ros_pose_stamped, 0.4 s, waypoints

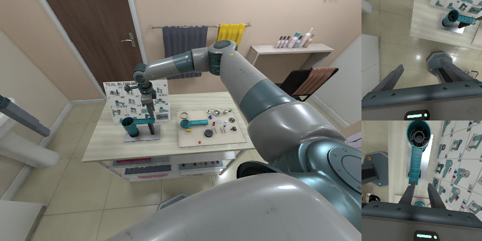R 646 -70 1021, 1 0 -100, 94 -33 1, 42. L 463 329 1275, 0 0 -100, 0 -100 0, 128. Base. Head -24 52. Camera 125 -29 1576, 56 -25 -79, -40 -91 0
right_pose: {position: {x: 0.6460, y: -0.0699, z: 1.0213}, orientation: {x: 0.816, y: 0.579, z: 0.004, w: 0.001}}
right_gripper: {position: 0.0420}
left_pose: {position: {x: 0.4631, y: 0.3293, z: 1.2747}, orientation: {x: 1.000, y: 0.000, z: -0.001, w: 0.001}}
left_gripper: {position: 0.1280}
base: {forward: 0.0000, left: 0.0000, turn_left: 0.000}
head: {pan: -0.416, tilt: 0.905}

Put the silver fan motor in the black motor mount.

right_pose: {position: {x: 0.6219, y: -0.2350, z: 0.9961}, orientation: {x: 0.816, y: 0.579, z: -0.001, w: -0.001}}
left_pose: {position: {x: 0.4632, y: 0.3288, z: 1.2748}, orientation: {x: 1.000, y: 0.000, z: -0.001, w: 0.000}}
base: {forward: 0.0000, left: 0.0002, turn_left: 0.000}
